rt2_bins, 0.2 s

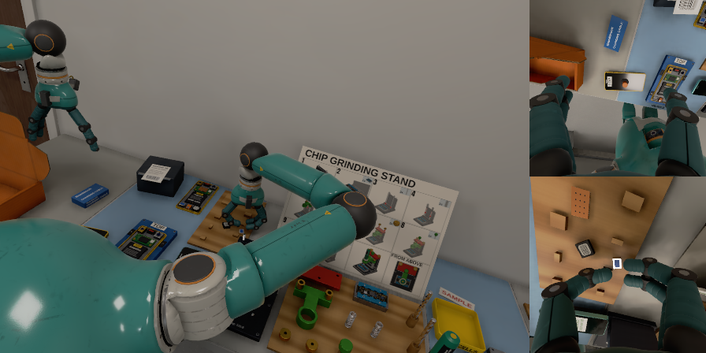R 502 -246 34, 0 0 -100, 23 -97 0, 14, tips 0 -16 129, 12 15 131, -12 15 131. L 436 213 242, 0 0 -100, 0 -100 0, 126, tips 0 75 145, 12 -74 147, -12 -74 147. Base. Camera -237 -314 687, 84 4 -54, 14 -98 16

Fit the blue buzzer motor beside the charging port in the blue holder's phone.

0 129 129 120 126 129 128 227 128 128 128 128 128 128 128 128 128 128 128 128 128 128 128 0 128 128 128 128 128 128 128 128 128 128 128 128
